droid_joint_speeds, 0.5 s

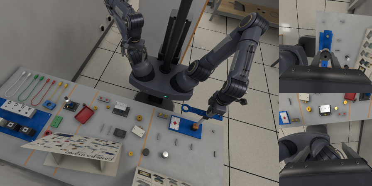R joints -40 -31 4 125 -13 100 42, 155 -201 353, 0 0 -100, 0 -100 0, 110. L joints 4 -6 2 116 -22 71 96, 316 290 279, 0 2 -100, 100 1 0, 32. Torso joints 520. Base. Camera 778 -17 1002, -52 -10 -85, -29 95 7

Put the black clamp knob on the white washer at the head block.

[0.00, 0.00, 0.00, 0.00, 0.00, 0.00, 0.00, 0.00, 0.01, 0.01, -0.01, 0.03, -0.01, -0.04, 0.00, 0.99, 0.000, 0.000, 0.000, 0.000]
